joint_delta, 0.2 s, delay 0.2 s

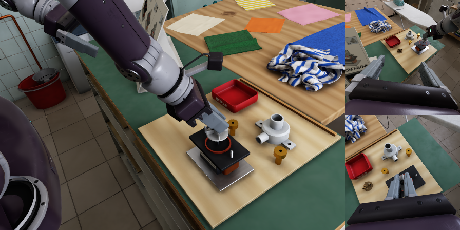R joints -6 -2 53 104 -105 22 -42, 455 -227 1021, 50 -30 -81, -52 -86 0, 14. L joints 15 -5 23 137 96 49 25, 389 102 1147, 54 -63 -56, -80 -60 -8, 94. Torso joints 781. Base. Camera 166 -499 1393, 42 64 -65, 76 -63 -14

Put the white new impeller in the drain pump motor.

R499501523485484506519486 B500500500
